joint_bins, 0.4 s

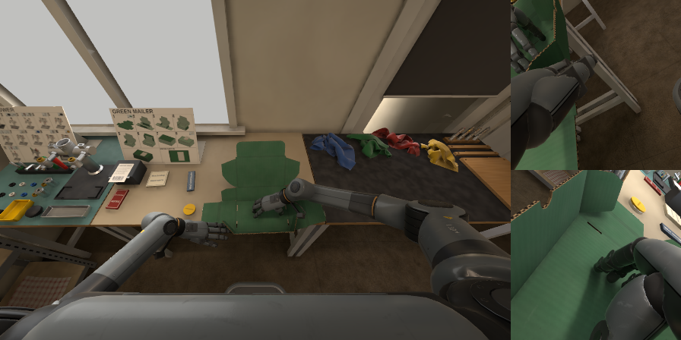R joints 40 45 -80 75 -66 34 96, 442 -59 817, 2 3 -100, -1 100 3, 96, tips 17 -11 121, 29 106 123, 6 107 125, -18 107 121. L joints -17 45 -24 115 65 -57 -63, 328 215 813, 0 1 -100, -19 98 1, 28, tips 58 -103 74, 33 -142 97, 6 -153 101, -21 -141 101. Torso joints 799. Base. Head 0 52. Camera 123 0 1547, 62 0 -79, 0 -100 0

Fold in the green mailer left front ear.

128 128 128 128 128 128 128 230 128 128 128 128 128 128 128 128 127 128 128 128 175 117 113 97 140 109 118 74 128 128 128 128 128 128 128 128 128 128 130 130 128 128 128 128 128 128
